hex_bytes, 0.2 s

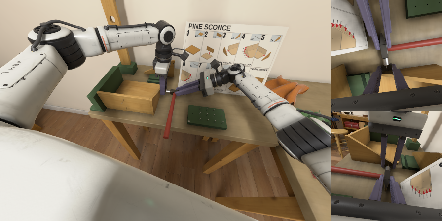R 66 396 434, -85 51 14, 17 1 99, 20. L -12 397 450, -3 100 1, -19 1 -98, 34. Base. Head 20 52. Camera 415, 0 79 62, 100 0 0

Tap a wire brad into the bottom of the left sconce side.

8027F97FA800800800FF889380B7FB800800800BC6800800800800800
